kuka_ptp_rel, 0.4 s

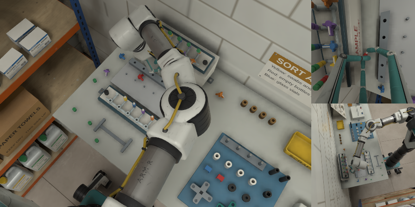R joints 89 3 -109 60 -110 72 103, 691 40 50, 40 -21 -89, -68 58 -44, 29, tips 0 21 185, 18 9 200, -18 10 199. Torso joints 490. Base. Camera 191 -249 1006, 32 20 -92, 54 -84 0

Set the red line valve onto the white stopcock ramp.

PTP_REL {A1 -0.30, A2 15.98, A3 3.76, A4 12.33, A5 4.81, A6 1.52, A7 21.30}
GRIP(13.6)
